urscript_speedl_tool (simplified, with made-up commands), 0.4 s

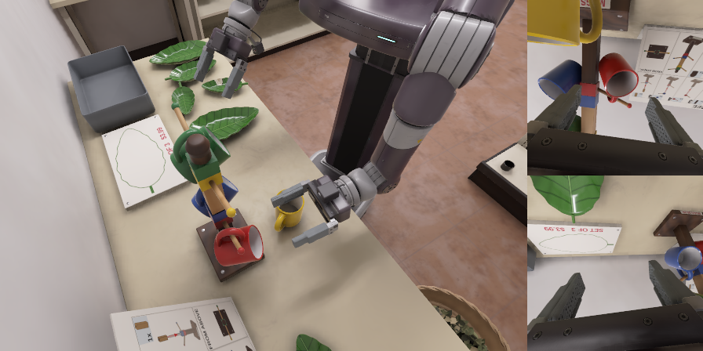R -138 463 599, -47 70 -53, 75 0 -66, 94. L 36 547 260, -91 14 -39, 38 -8 -92, 94. Base. Camera 694, -2 82 56, 100 2 0

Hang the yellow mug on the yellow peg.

right: speedl(in_tool([0.000, -0.001, 0.000, 0.00, 0.00, 0.00]), a=5)
right: rq_move(0)
left: speedl(in_tool([0.018, -0.076, -0.058, -0.42, 0.50, -0.30]), a=5)
left: rq_move(0)
set_base([0.000, 0.000, 0.000])
